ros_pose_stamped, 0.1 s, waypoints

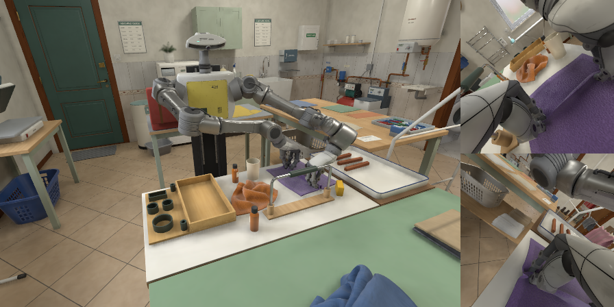R 449 344 818, 0 3 -100, -17 98 3, 0, tips 17 39 134, 25 54 135, 2 52 135, -11 50 131. L 624 376 818, 1 -3 -100, -17 98 -3, 0, tips 16 -36 134, 25 -51 134, 8 -51 135, -11 -51 132. Base. Camera 1399 -105 1344, -90 15 -41, 18 98 -3
right_pose: {position: {x: 0.4489, y: 0.3440, z: 0.8179}, orientation: {x: 0.087, y: -0.996, z: -0.017, w: 0.000}}
right_gripper: {position: 0.0000}
right_thumb: {thumb_x: 0.0166, thumb_y: 0.0386, thumb_z: 0.1345}
right_index: {index_x: 0.0254, index_y: 0.0537, index_z: 0.1355}
right_middle: {middle_x: 0.0025, middle_y: 0.0522, middle_z: 0.1346}
right_ring: {ring_x: -0.0114, ring_y: 0.0502, ring_z: 0.1306}
left_pose: {position: {x: 0.6244, y: 0.3755, z: 0.8176}, orientation: {x: -0.088, y: 0.996, z: -0.017, w: 0.005}}
left_gripper: {position: 0.0000}
left_thumb: {thumb_x: 0.0162, thumb_y: -0.0359, thumb_z: 0.1337}
left_index: {index_x: 0.0249, index_y: -0.0505, index_z: 0.1345}
left_middle: {middle_x: 0.0082, middle_y: -0.0514, middle_z: 0.1352}
left_ring: {ring_x: -0.0110, ring_y: -0.0514, ring_z: 0.1316}
base: {forward: 0.0000, left: 0.0000, turn_left: 0.000}

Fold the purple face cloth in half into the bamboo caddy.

right_pose: {position: {x: 0.4504, y: 0.3446, z: 0.8333}, orientation: {x: 0.088, y: -0.996, z: -0.018, w: -0.002}}
right_thumb: {thumb_x: 0.0220, thumb_y: 0.0796, thumb_z: 0.1130}
right_index: {index_x: 0.0190, index_y: 0.0320, index_z: 0.1243}
right_middle: {middle_x: 0.0057, middle_y: 0.0414, middle_z: 0.1286}
right_ring: {ring_x: -0.0111, ring_y: 0.0518, ring_z: 0.1316}
left_pose: {position: {x: 0.6226, y: 0.3752, z: 0.8325}, orientation: {x: -0.087, y: 0.996, z: -0.018, w: 0.003}}
left_thumb: {thumb_x: 0.0212, thumb_y: -0.0759, thumb_z: 0.1138}
left_index: {index_x: 0.0187, index_y: -0.0303, index_z: 0.1234}
left_middle: {middle_x: 0.0052, middle_y: -0.0397, middle_z: 0.1285}
left_ring: {ring_x: -0.0110, ring_y: -0.0521, ring_z: 0.1316}
base: {forward: 0.0000, left: 0.0002, turn_left: 0.001}
